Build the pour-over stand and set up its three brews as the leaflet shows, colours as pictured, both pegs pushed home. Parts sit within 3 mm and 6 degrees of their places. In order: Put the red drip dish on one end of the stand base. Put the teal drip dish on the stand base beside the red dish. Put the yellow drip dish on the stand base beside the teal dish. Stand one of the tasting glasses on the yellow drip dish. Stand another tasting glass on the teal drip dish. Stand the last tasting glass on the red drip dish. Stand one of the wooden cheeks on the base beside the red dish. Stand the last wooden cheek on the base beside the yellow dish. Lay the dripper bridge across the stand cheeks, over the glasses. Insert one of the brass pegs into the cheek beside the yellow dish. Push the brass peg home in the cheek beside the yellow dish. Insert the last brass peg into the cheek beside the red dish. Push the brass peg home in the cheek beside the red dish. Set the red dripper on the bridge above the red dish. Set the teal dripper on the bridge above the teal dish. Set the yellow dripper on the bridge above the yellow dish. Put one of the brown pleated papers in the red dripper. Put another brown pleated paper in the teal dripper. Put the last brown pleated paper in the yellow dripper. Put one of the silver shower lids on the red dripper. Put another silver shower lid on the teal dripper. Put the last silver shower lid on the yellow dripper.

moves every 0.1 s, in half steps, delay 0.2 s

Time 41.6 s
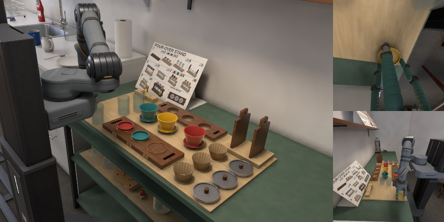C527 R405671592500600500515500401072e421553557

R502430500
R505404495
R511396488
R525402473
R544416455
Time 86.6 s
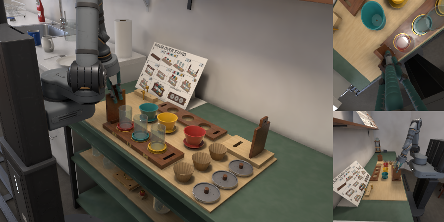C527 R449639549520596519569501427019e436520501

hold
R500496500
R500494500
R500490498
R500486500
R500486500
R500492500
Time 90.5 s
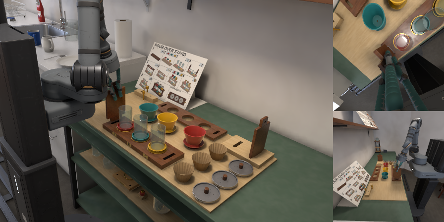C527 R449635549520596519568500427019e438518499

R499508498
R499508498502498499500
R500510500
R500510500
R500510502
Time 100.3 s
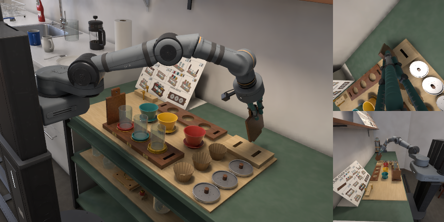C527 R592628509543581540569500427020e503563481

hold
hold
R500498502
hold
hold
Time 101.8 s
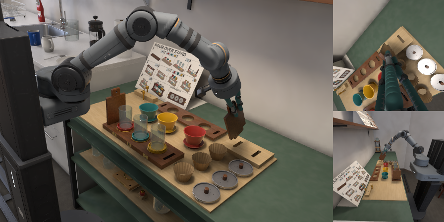C527 R567622500544580540568499427019e482542473

R397500477e439444489
R395500476e438452491
R395498476e438458491
R397500477e440462494
R398502477501498504500e441468496
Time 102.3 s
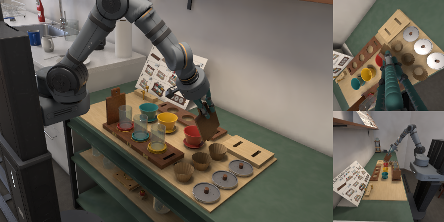C527 R542622494544580540568500427019e463527469

R400508480e445476497
R406516481e454484493
R433540486
R465560493
R488556499
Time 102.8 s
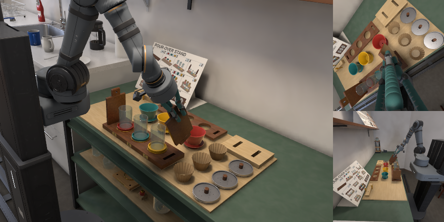C527 R513624487543580541568500427019e446519467

R496536499
R498518500
R498512500
R500514500
hold
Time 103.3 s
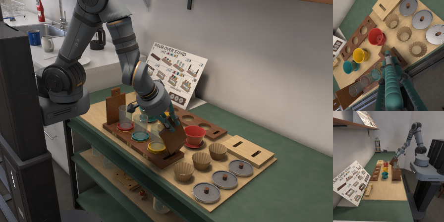C527 R510633486544580542569501427019e452522463

hold
hold
R504518501
R503522503
R505528503497498503500
R504502501500500502500
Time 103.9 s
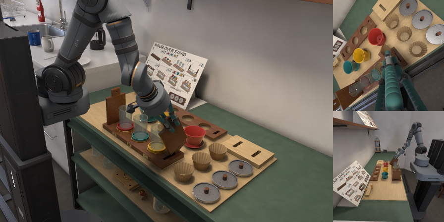C527 R510633486544579542568501427019e453522462

R502500500
R503498503498500501500
hold
R500498500500500500500
hold
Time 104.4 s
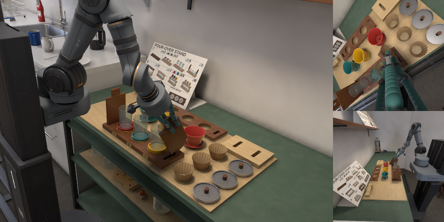C527 R510634486543580541569501427020e452522463

R500500500
R498498500500500502500
R498494500
R500488500
R500484500
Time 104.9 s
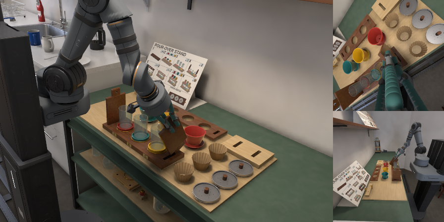C527 R510634486543581541569501427019e452522463

R500488500
R500492500
hold
R500498500
hold
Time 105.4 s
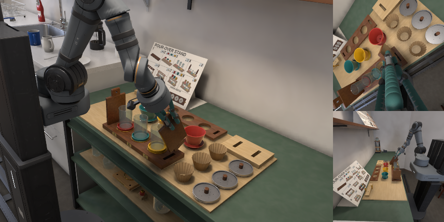C527 R510631486542581541569501427019e450521464

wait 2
R500504500
R502508500
R502510500
R502508500
R500510500500498498500
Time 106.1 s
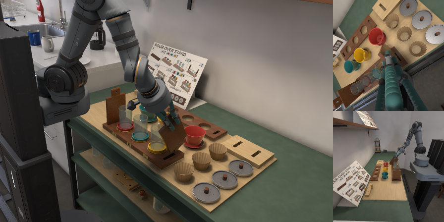C527 R510632486542581541569501427019e451521464

R500510500
R500510500
R500510502
R501514502
R502500500
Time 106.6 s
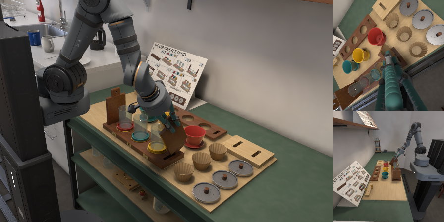C527 R511634486543580542569501428019e453523462

hold
hold
hold
hold
hold
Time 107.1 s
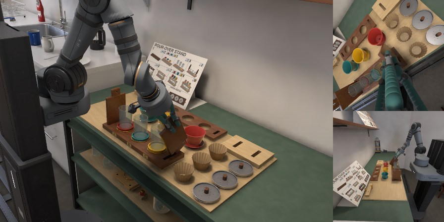C527 R511634486543580542569501428019e453522463

R500498502
R500496502
R500490500
R500484500
R500486500
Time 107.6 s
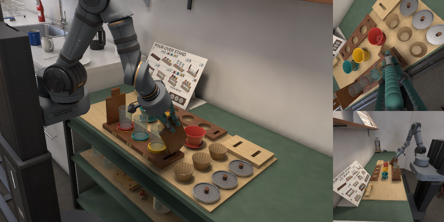C527 R510634486542580542569501428019e453522463

R500490500
hold
hold
hold
R500500500
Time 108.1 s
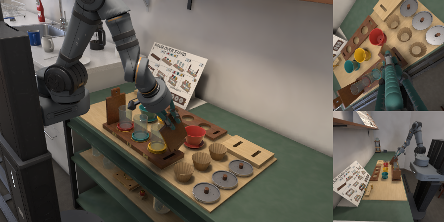C527 R510631486542580542569501428019e450521464

R500504498
R502508499
R502510500
R500512500
R500512500
R500510500
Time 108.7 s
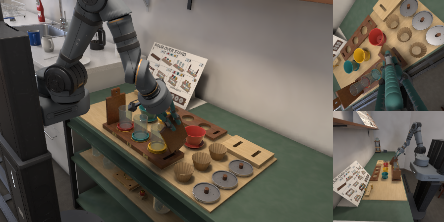C527 R511632486542580542569501428019e452522463

R500510502
R500514502
R502500500
hold
hold
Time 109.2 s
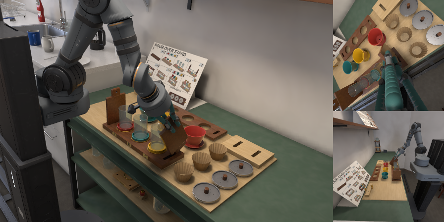C527 R511634486544580542569501428019e454523462

hold
hold
hold
R500498502
R500496502
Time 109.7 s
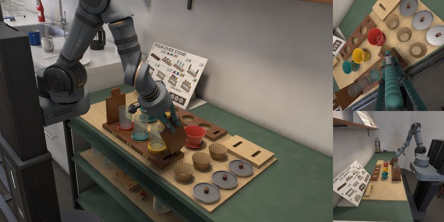C527 R511634486543580542569501428019e453523463

R500490500
R500484500
R500486500
R500490500
hold
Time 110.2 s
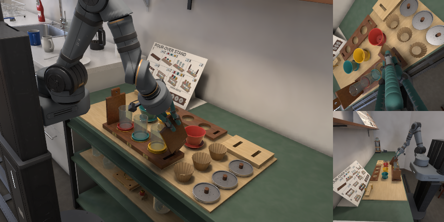C527 R511632486542580542569501428019e452522463

hold
hold
R501492502499500504500
R501486502494500507500
R503490505486500515500
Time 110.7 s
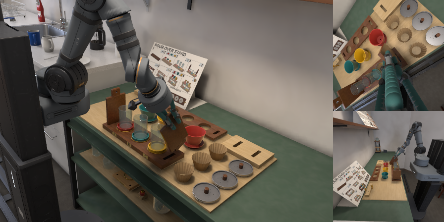C527 R511631486542580542569501428019e451521464

R503500505481500520500
R507504504478500523500
R507504504478500523500
R505502505476500523500
R505504505476500523500
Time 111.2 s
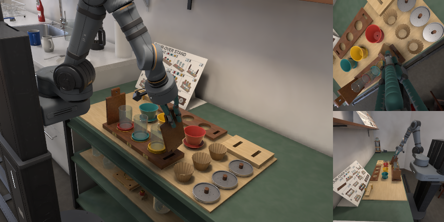C527 R511630487529590531569502428019e452519472

R503504503478500521500
R504506501483500519500
R502508500489500510500
R500510502
R498508501
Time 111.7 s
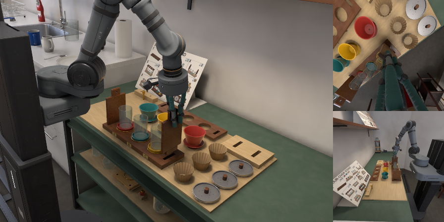C527 R512630488512598514569502428019e461519483

hold
hold
R500500500
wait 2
R500502500500500502500
R498502500
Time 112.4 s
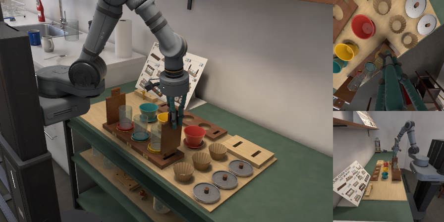C527 R512632488509599511569501428019e462520484

R498502500
R497504497
R497504497
R498502500
hold
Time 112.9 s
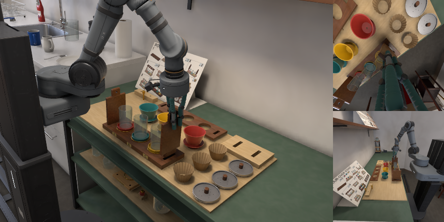C527 R512633488508599510569502428019e463520484

R498500500
R498500500
hold
hold
R500502500
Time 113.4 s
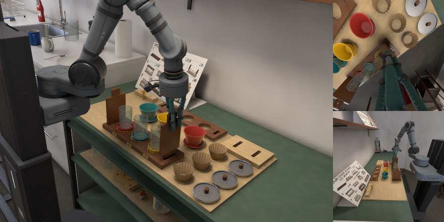C527 R511634488508599510569502428019e463520484

R500504498
R499508498
R498510500
R500510500
R500514500
R502500500
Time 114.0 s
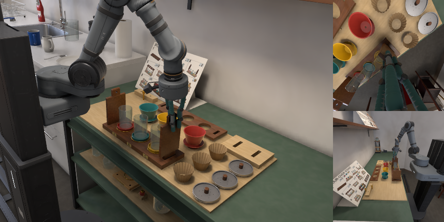C527 R511635487508599510569502428019e464520484

hold
hold
hold
hold
hold
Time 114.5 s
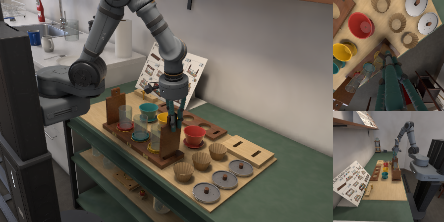C527 R512635487508599510569502428019e464520484

R500500500
R500504500
R498508500
R498510501
R498510501
R500510502
R500510500
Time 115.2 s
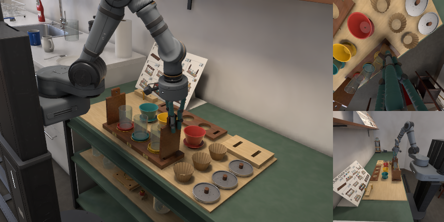C527 R511636487509599510569501428019e465521484

R500508500
R498508500
hold
hold
hold
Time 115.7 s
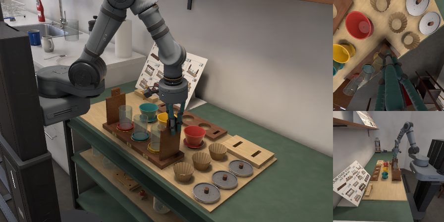C527 R512639487509599510569501428019e467522484

R500500502500500502528
hold
R500500500500500500500
hold
hold
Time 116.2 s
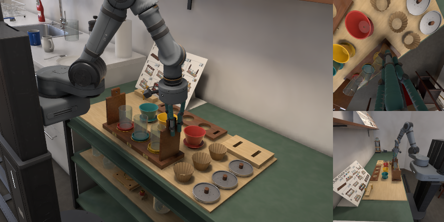C527 R511639488508599510569502428025e467522484

hold
hold
hold
R500464500
R500428500
R498402500
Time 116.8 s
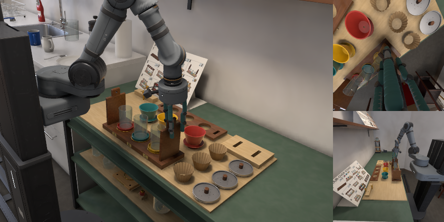C527 R511639488508599510569502428048e467522484

R500396500500502500510
R503414513500508502500
R505444530499514504500
R510480544499524504500
R510508552501534504500
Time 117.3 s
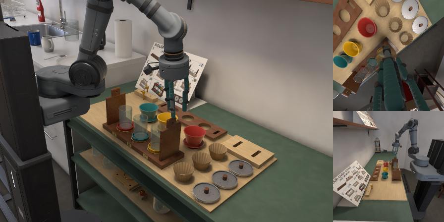C527 R511616488509599510567501426052e453516486

R509524558501538504500
R512526561499538504500
R511528564499538504500
R511528564500538502500
R511528564500538502500
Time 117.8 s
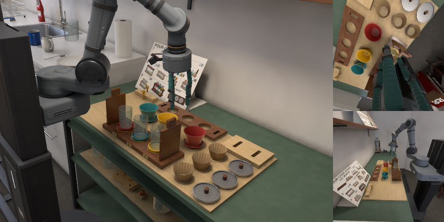C527 R514617502508599507542503410058e456517495

R512526563501538502500
R511528564501538502500
R511528564500540502500
R511528564500538502500
R512528563501538502500
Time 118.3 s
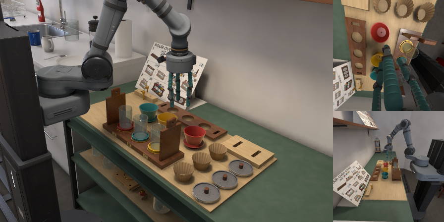C527 R516624518507600504511504401058e464519508

R512528563501538504500
R512528563500538502500
R511528564500538502500
R511528564500538502500
R512528563501538502500
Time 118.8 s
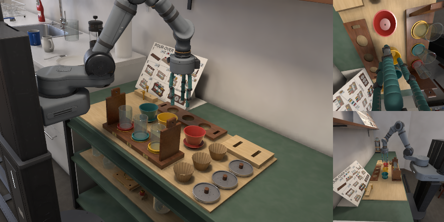C527 R519633537504600502472503404058e473523522

R512528563501538502500
R512528563500538502500
R510528562500538502500
R509534549500530500500
R506540532502520500500
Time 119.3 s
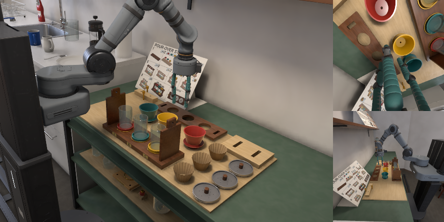C527 R522640552501600500442501418058e480530536

R503536513
R501528504
R500518500500500498500
R500510500
R500506500
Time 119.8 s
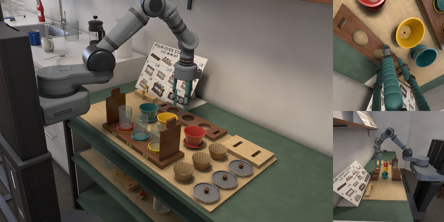C527 R523649562499600500427500431058e485537543

hold
hold
hold
R500530498
R500560498
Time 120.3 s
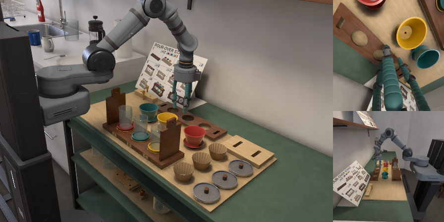C527 R523651562500600500427500431058e485537543

R500572498
R500568500500500500460
R500558500500500498460
R500546500500500498460
R500526500500500500460
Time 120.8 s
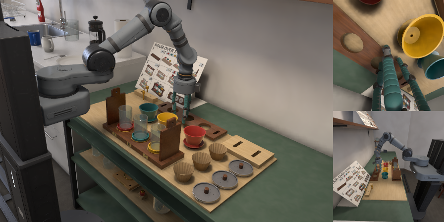C527 R524665561499600500427499431057e491545546

R500508500500500500460
R500500500500500498464
hold
hold
hold
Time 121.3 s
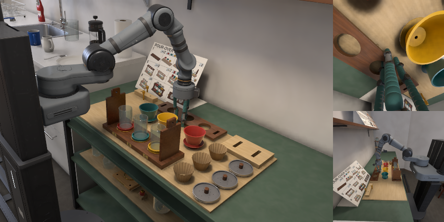C527 R524672561500600500427500431032e493550547

hold
hold
R500466500
R499432498
R490410489
R479404478
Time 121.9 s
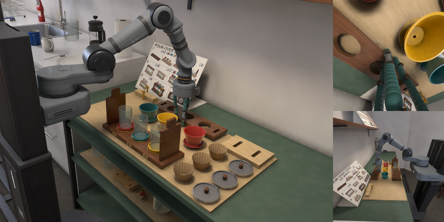C527 R524667561500600500427500431031e492548547

R461412464
R446426450
R438438442e441442445
R435444439e438448442
R433446436e431454444
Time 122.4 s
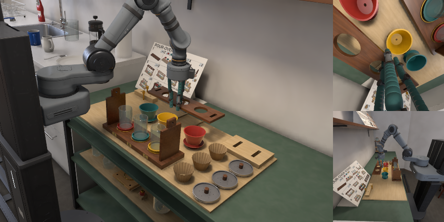C527 R514645552501600501427501431031e478530538

R433446436e425460447
R431446438e416466447
R431446436
R433446436
R433446436
